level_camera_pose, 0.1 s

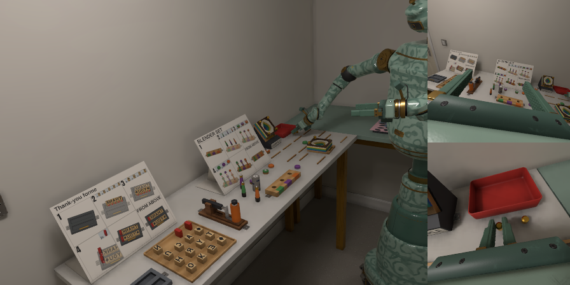R 425 803 2079, -58 64 50, 65 0 76, 15. L 469 403 1180, -88 7 47, 47 11 88, 110. Base. Camera 837, -5 37 93, 99 12 0
R606701770442564550565500576015 L617601545412507547547511588110 B500500500

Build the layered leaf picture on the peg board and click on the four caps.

R606692769442564549564500576000
